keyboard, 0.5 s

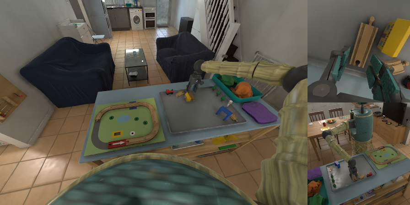R 340 606 714, -1 100 1, -99 -1 -17, 49. Base. Camera 661, 0 74 68, 100 0 0

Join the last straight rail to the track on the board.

> a1 s1
